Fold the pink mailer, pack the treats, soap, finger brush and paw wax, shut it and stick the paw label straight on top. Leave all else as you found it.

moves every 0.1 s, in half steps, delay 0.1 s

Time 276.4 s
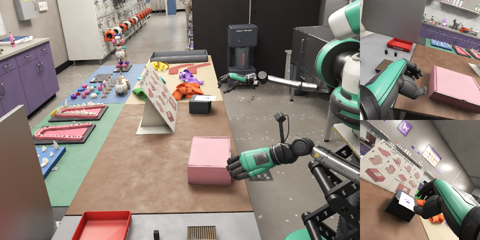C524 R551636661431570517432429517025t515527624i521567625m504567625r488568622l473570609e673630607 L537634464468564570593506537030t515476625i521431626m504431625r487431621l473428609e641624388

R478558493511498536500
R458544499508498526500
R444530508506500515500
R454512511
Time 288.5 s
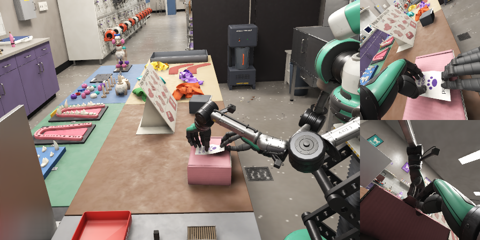C524 R533646513407534513466406501000t515541624i520552626m504552623r488547621l473549610e641651571 L513644514509599507536503407024t515472624i521434626m504433625r487433621l473431609e579610435

L501518498
Rt501513495m501497498r501497499
Lt499501500
hold
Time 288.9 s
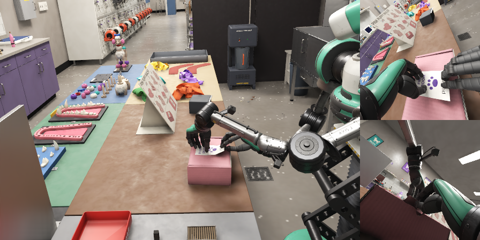C524 R532646513407534513466406501000t515540624i520551625m504551623r488548621l473549610e641650571 L513645514508599507536504407024t516472624i521434626m504434625r487433621l473431609e579610435

L501514498
Rt500507498i500496499m500499500r500499499 Lt498501501
R501496498t500501500i500501500m499500500r499500500
R501494498t500499500m500501500r500501500l500501500
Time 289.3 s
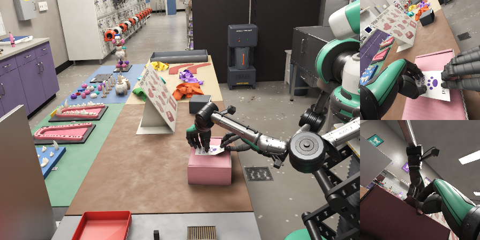C524 R532646513407534513466406501000t515540624i520551625m505552623r488548621l473549610e641651571 L513645514508599507536504407024t516473624i521434626m504434625r487433621l473431609e579610435

Rt500499500i500502500m500502500r500502500l500502500
R500494500t500499499i500503500m500503500r501502500l500503500
Rt500499499i500504500m500504500r500503500l500504500
R500496500t500493499i500511500m500510501r500511500l500512500 Lm500500501
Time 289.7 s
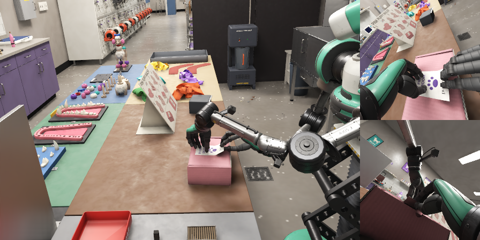C524 R532645513407534513466406501003t515536625i520553625m504554623r488550622l473552609e641651571 L513645514508599507536504407024t516472625i521434626m504434625r487433621l473431609e579610435

R503496500t500491499i500511500m500510501l500512500
R503496500t500491499m500508502r500513500 Lt497501500
R500496500t500495499l500507500
R500496500t500498499l499505500 Lm500499501
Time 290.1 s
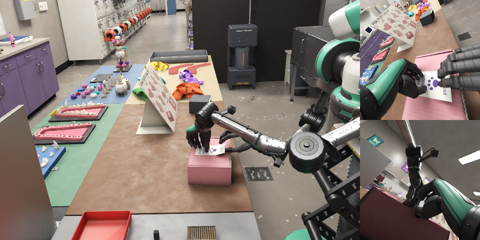C524 R532645513407534513466406501022t515526624i520564625m504564624r488561621l473563609e641651571 L513645514508599507536504407024t516473625i521434626m504434625r487433621l473431609e579611435

Ri501501500
Rt499500500
Rt499501500
Rt499502500m500501500 Lm500498501
R503500500t500502500
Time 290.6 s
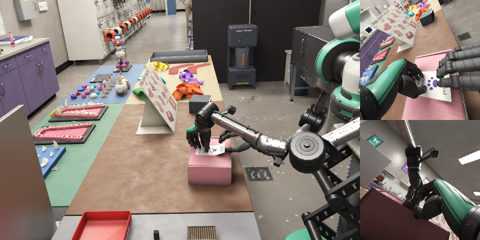C524 R532644513407534513466406501025t515525624i521565625m504565625r488566621l472568609e641651571 L513645514508599508536504407024t515473625i521434626m504434625r487433621l473431609e579611435

R506500499t500503500 L500512497
R511500498 L500510497
R517498498t500503500
R520496497t499504500
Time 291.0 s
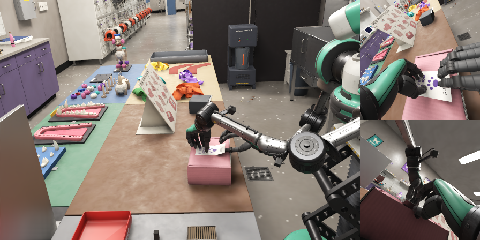C524 R533644512407534513466406501025t515525624i521566625m504566625r488566621l472568609e642651571 L513645514508599508536504407024t515473625i521434626m504434625r487433621l473431609e579611435

R520498497e507500508
R514500498t500501500 Lt497501499
R514500498 Lm500498501
R514500498
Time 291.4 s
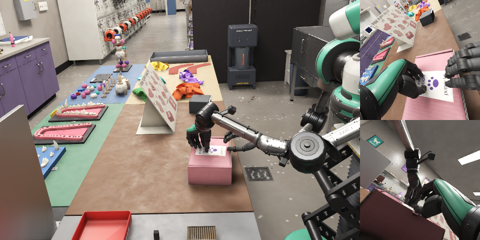C524 R537644512407534512466406501021t515529624i521566625m504566625r488566621l472568609e643651572 L513645514508599508536504407024t515472624i521434626m504434625r487433621l473431609e579611435

hold
Lt500501500
Lt502495499i500503499m500501500
Lt503490498i499506498m500502499
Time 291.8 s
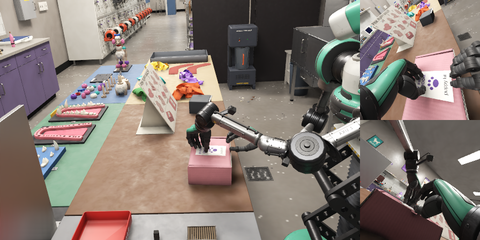C524 R539644512407534513466406501022t515529624i521566625m504566625r488566621l472568609e645651573 L513645514508599508536504407024t513473623i521434626m504434625r487433621l473431609e579611435

Lt503487497i499507498m500503499
R500500500
Lt500508503i500495502m500498502
R501500498
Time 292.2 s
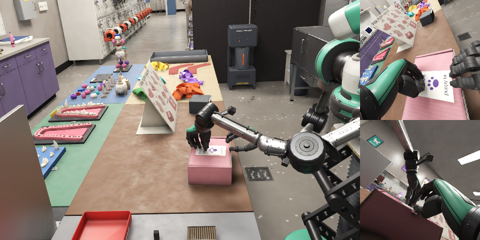C524 R539644512407534513466406501022t515529624i521566625m504566625r488566621l472568609e645651573 L513645514508599508536504407010t516463621i520440624m504436623r487433621l473431609e579611435

Lm500497503
R500502497 L501506498t499507501m499496502
Lt499507501m499496502
Lt499506501
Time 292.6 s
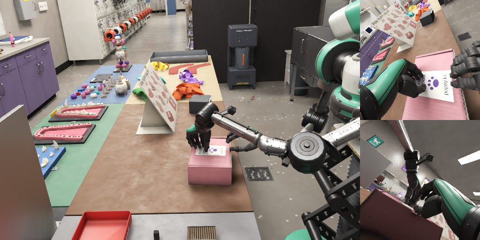C524 R539644511407534512466406501022t515529624i521566625m504566625r488566621l472568609e645651572 L513645514508599508536504407019t516469624i521434626m504436625r487433621l473431609e579611435

Lt500506501
R512488517500498497500t500493500i500506500m500506500r500506500l500506500 L505498496m500495503
R537472548499496494500t500491500i500509500m500509500r500509500l500509500 L515482496
R551462579499492492500 L531474496t500502501
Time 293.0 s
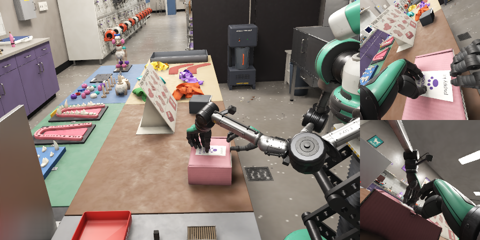C524 R541643513407535512465406501027t515526624i521568625m504568625r488568621l472571610e645651573 L514645514508599507536504407026t515475625i521434626m504433626r487433621l473431609e579611435

R551460599500490490500 L546480495t500498500m500500499
R537462606500488487500t500498500 L555492494m500502498
R522466610500486487500e534418627 L556498492t500497499m500503498
R510468613500486487500e523394628 L542504494
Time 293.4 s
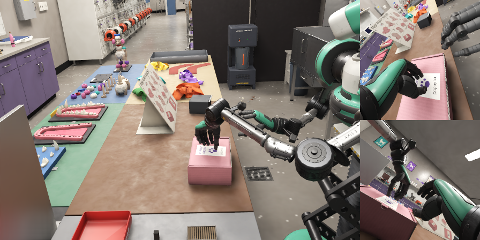C524 R549636530409541506458409499039t515520624i521574625m504575625r488575621l472577609e657643594 L522642513508599507536504407027t515474625i521434626m504432626r487433621l473431609e581613429

R500470616501486486500e517372623 L522514497
R498476589501490488500e511386591 L506520499
R498486546 L500524500
L500518500
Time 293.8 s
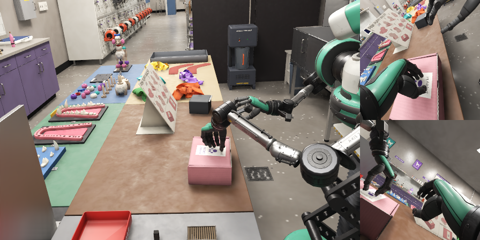C524 R550629552414550496450414494040t515519624i521574625m504575625r488575621l472577609e660620617 L527644512508599507536504407024t515473624i521434626m504434625r487433621l473431609e584615425

R500502500 L501510498
hold
hold
hold
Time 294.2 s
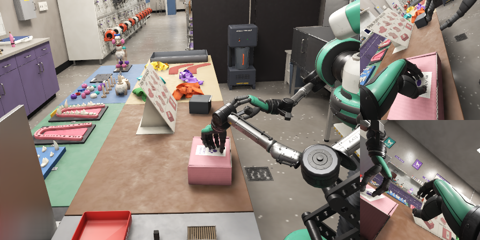C524 R550629552413550497450413494040t515519624i521574625m504575625r488575621l472577609e660618619 L527646512508599507536504407024t515473624i521434626m504434625r487433621l473431609e584615425

hold
L499466494t500503500i500497500m501497501r500498500l499497500
L500430487t500509500i500491499m501490500r500492500l499492500
L496408469t500513500i500487500m500486500r500488500l500488500
L495420451m500490500e491462468
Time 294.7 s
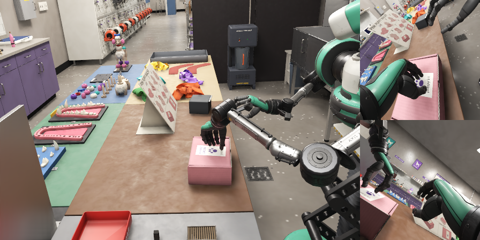C524 R550629552413550497450414494040t515519624i521574625m504575625r488575621l472577609e660618619 L527639511508599507536504407030t515475624i521431626m504431626r487430621l472428609e583613424

L492428434
L490432427
L490434424
L492440431
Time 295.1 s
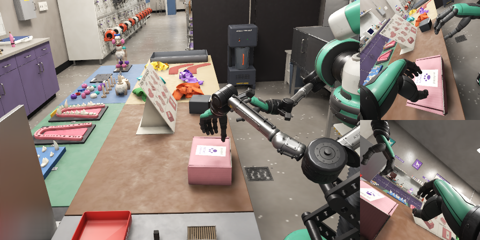C524 R550629552413550497450413494040t515519624i521574625m504575625r488575621l472577609e660618619 L526624500508599507536504407050t515486624i521421626m504421626r487421621l473419609e583607417

L495462454
hold
hold
L500500503
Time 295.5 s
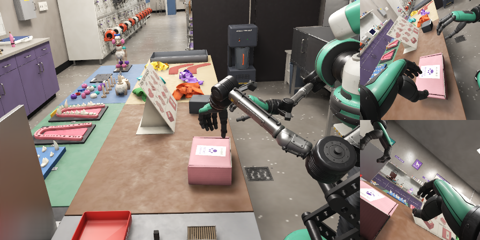C524 R550629552413550497450413494040t515519624i521574625m504575625r488575621l472577609e660618619 L525616490508599507536504407050t515486624i521421626m504421626r487421621l473419609e584603413

hold
hold
hold
hold
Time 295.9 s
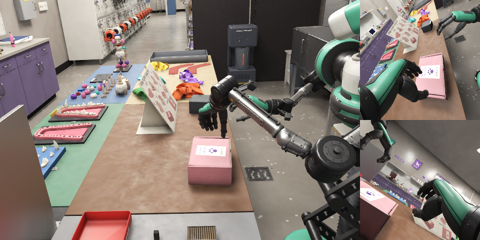C524 R550629552413550497450413494040t515519624i521574625m504575625r488575621l472577609e660618619 L525616490509599507536504407050t515486624i521421626m504421626r487421621l473419609e584603413

hold
hold
hold
hold
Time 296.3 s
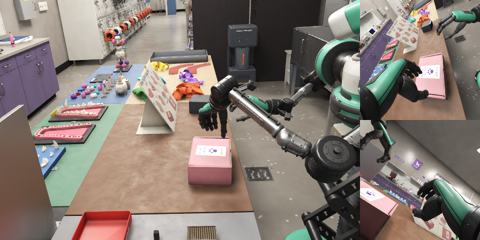C524 R550629552413550497450413494040t515519624i521574625m504575625r488575621l472577609e660618619 L525616490509599507536504407050t515486624i521421626m504421626r487421621l473419609e584603413

hold
hold
hold
hold
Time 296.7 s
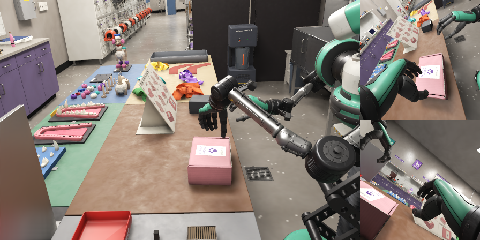C524 R550629552413550497450413494040t515519624i521574625m504575625r488575621l472577609e660618619 L525616490509599507536504407050t515486624i521421626m504421626r487421621l473419609e584603413

done
